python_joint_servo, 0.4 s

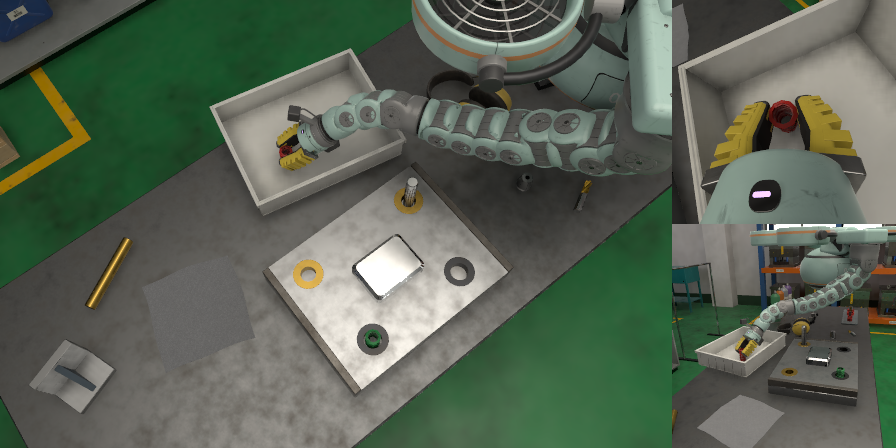R joints 108 21 -1 6 36 -15 131, 173 -611 -3, 23 -75 -62, -96 -29 -1, 25. Torso joints 576. Camera 785 -397 1159, -37 -7 -93, -13 99 -2
arm.servo_j([1.880, 0.360, -0.018, 0.104, 0.630, -0.262, 2.282])
arm.gripper.move(0.025)
torso.move(0.576)

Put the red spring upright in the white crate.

arm.servo_j([1.863, 0.359, -0.006, 0.108, 0.635, -0.267, 2.292])
arm.gripper.move(0.005)
torso.move(0.569)
